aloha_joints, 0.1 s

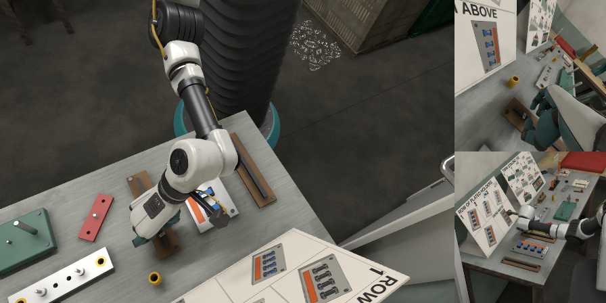R joints 26 31 56 -9 -77 81, 445 -607 29, -1 0 -100, -3 -100 0, 10, tips 17 30 106, 18 65 108, 6 44 74, -10 40 66, -21 39 60. Torso joints 397. Base. Camera 625 -629 684, -33 35 -88, 62 78 8
[0.453, 0.535, 0.969, -0.159, -1.345, 1.408, 0.10, 0.017, 0.030, 0.106, 0.018, 0.065, 0.108, 0.006, 0.044, 0.074, -0.010, 0.040, 0.066, -0.021, 0.039, 0.060, 0.397, 0.000, 0.000, 0.000]

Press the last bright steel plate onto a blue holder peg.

[0.455, 0.533, 0.963, -0.163, -1.338, 1.412, 0.11, 0.017, 0.029, 0.107, 0.018, 0.065, 0.108, 0.006, 0.044, 0.075, -0.010, 0.040, 0.065, -0.022, 0.039, 0.059, 0.397, 0.000, 0.000, 0.000]
